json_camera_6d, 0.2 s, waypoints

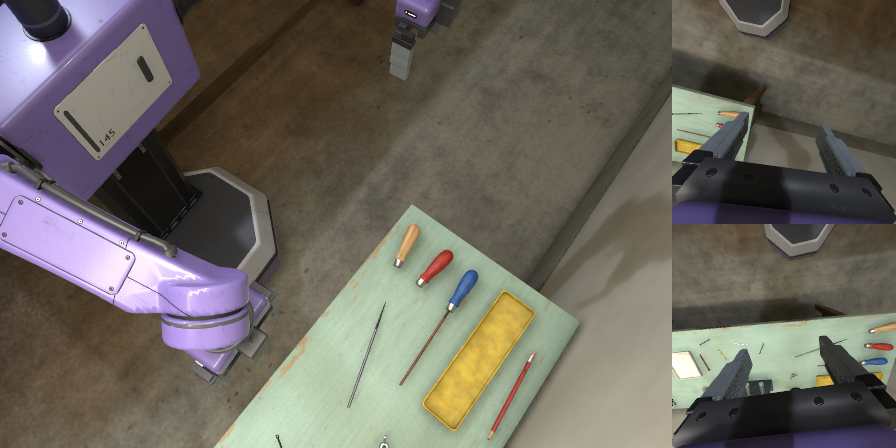R -121 153 653, 0 37 93, 55 -78 31, 94. L 125 -275 770, 0 37 93, 55 -78 31, 94. Camera 902, 0 -37 -93
{"right": {"position": [-0.121, 0.153, 0.653], "rotation": [-0.838, -0.507, 0.203, 0.546, -0.778, 0.310], "gripper": 0.094}, "left": {"position": [0.125, -0.275, 0.770], "rotation": [-0.838, -0.507, 0.204, 0.546, -0.778, 0.310], "gripper": 0.094}}

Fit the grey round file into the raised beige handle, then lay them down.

{"right": {"position": [-0.121, 0.153, 0.653], "rotation": [-0.838, -0.507, 0.203, 0.546, -0.778, 0.310], "gripper": 0.054}, "left": {"position": [0.125, -0.275, 0.770], "rotation": [-0.838, -0.507, 0.204, 0.546, -0.778, 0.310], "gripper": 0.054}}
